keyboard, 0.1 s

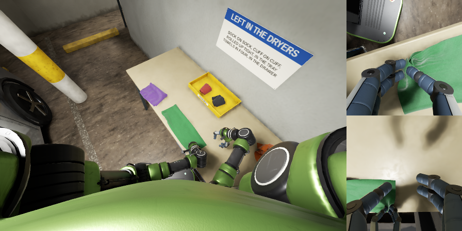R 316 867 239, -12 99 -8, 62 2 -78, 42, tips 0 -30 145, 12 29 146, -12 29 147. L 131 946 190, -2 100 8, -22 -8 97, 0, tips 0 12 146, 12 -5 147, -12 -5 148. Base. Head 0 63. Camera 1784, 0 89 45, 100 0 0

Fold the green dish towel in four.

R> a3 L> r1 i1 l1
